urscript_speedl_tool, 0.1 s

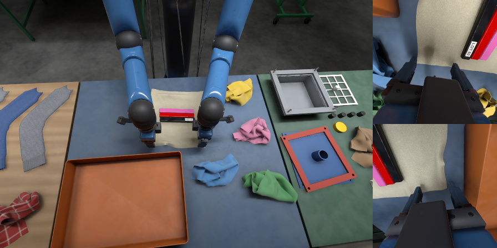R -106 668 220, 0 100 0, 5 0 -100, 69. L 101 669 234, 0 100 0, 3 0 100, 88. Base. Camera 704, 5 92 39, 100 -6 0

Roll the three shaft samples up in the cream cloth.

speedl(in_tool([0.013, -0.106, -0.020, -0.03, 0.01, -0.59]), a=5) # right
rq_move(75) # right
speedl(in_tool([0.012, 0.102, -0.012, 0.02, 0.00, 0.65]), a=5) # left
rq_move(26) # left
set_base([0.000, 0.000, 0.00])
